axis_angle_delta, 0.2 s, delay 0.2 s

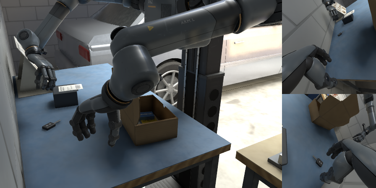R 588 -188 947, 25 22 -94, -51 86 6, 56, tips 17 11 124, 27 83 125, 6 83 124, -16 83 121. L 541 375 989, 4 -8 -100, -46 88 -9, 51, tips 17 -13 123, 27 -81 125, 6 -81 124, -16 -81 121. Base. Camera 703 873 1306, -45 -81 -38, -87 49 -1

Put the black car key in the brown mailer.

right position: 0.4 3.1 -2.7; rotation: 0.00 -0.07 1.00 1.5; gripper: 5.5; thumb: 0.0 0.0 0.0; index: 0.0 0.0 0.0; middle: 0.0 -0.1 0.0; ring: 0.0 0.0 0.0
left position: -0.1 0.0 0.1; rotation: -0.23 -0.97 0.07 0.1; gripper: 5.2; thumb: 0.0 0.0 0.0; index: 0.0 0.0 0.0; middle: 0.0 0.0 0.0; ring: 0.0 0.0 0.0
base: 0.0 0.0 0.0
